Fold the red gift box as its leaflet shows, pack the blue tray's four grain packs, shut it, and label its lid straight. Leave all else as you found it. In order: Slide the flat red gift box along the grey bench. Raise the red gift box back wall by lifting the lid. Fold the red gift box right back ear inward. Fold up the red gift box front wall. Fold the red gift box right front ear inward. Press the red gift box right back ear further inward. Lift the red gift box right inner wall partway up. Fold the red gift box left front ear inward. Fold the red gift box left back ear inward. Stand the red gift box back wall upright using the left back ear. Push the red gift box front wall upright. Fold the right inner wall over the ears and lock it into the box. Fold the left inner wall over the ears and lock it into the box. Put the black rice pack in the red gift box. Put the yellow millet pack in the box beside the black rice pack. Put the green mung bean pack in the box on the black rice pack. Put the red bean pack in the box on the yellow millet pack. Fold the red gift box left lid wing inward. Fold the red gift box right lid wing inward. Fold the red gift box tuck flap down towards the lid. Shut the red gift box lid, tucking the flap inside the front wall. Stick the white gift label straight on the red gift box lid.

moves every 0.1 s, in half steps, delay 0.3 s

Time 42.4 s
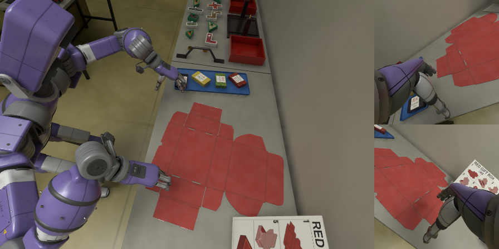C557 R478653296500600500600500499096t515488623i521606624m504606625r487607622e412643246 L490656401500600500400500502096t515512623i521394624m504394625r487393622e434638464

hold
R500492500 L500492500e502508497
R498476499e510502510 L498476499e508514483
R497460500e514498518 L498460499e509512475
R499454502e514488521 L500452500e508504470
R502452501e513480520 L500452500e505496471
R503460500e508478516 L500460500e502494474
R503474500e503486512 L502476501e501502476
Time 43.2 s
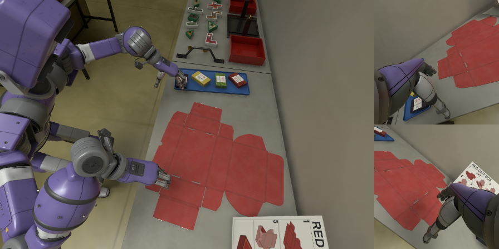C557 R478647296500600500600500499096t515488623i521606624m504606625r487607622e414642248 L490650401500600500400500502096t515512623i521394624m504394625r487393622e435640461

Re504502511 Le503516477
hold
R500502500 L501502498
hold
hold
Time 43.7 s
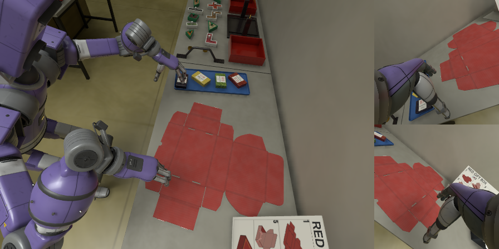C557 R478639296500600500600500499096t515488623i521606624m504606625r487607622e416639252 L490643401500600500400500502096t515512623i521394624m504394625r487393622e436640454

B500500498
B497503487
B493507471
B490511458
B490511458
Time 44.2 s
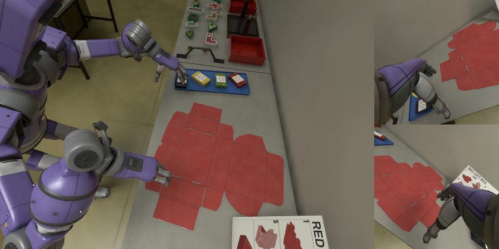C557 R478639295500600500600500498096t515488623i521606624m504606625r487607622e416639252 L490643400500600500400500502096t515512623i521394624m504394625r487393622e436641453

B493507471
hold
hold
hold
hold
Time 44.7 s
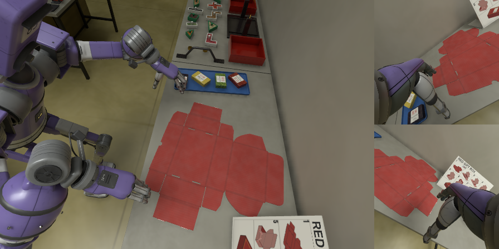C557 R464639285500600500599500486096t515488623i521606624m504606625r487607622e398639250 L489643388500600500401500514096t515512623i521394624m504394625r488393622e443641447

hold
hold
R538512494497502488500e494494495 L539508495497502488500e495492514
R575524487495504476500e494502498 L576516490495504474500e492498517
R591530484493506472500 L594520489493504467500e491514508
R592530485495506471500e514536518 L595522487493506467500e492534494
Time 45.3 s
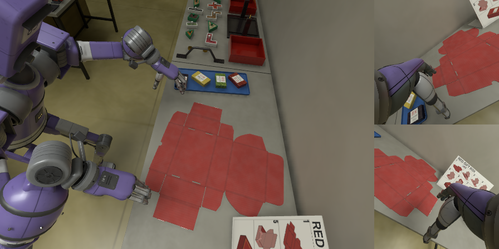C557 R465639285500600500599500486096t515488623i521606624m504606625r487607622e398639249 L490643388500600500401500514096t515512623i521394624m504394625r487393622e443641446

R589530485493506470500e516542522 L591522489493506467500
R587532486493506470500 L590522488493504467500
R587532486493506470500 L590524488493504467500
R588532484493506470500 L590526488493506467500
R589534485493506470500 L590526488491506466500
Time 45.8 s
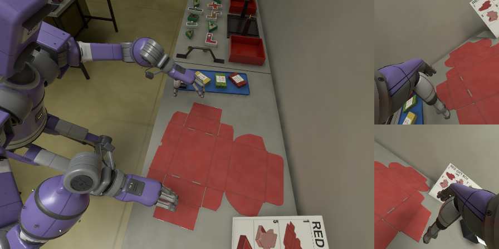C557 R488646281523597495596476482096t515488623i521606624m504606625r487607622e400644252 L513648385526597494405526517096t515512623i521394624m504394625r487393622e441645447

R588534487493504470500 L589526490491506466500
R588534487493504470500 L589526490492504464500
R585536487493506470500 L589526490494504465500
R583536488493506470500e529530548 L587528489493506467500
R580540488493506472500e529528550 L584530492493506467500
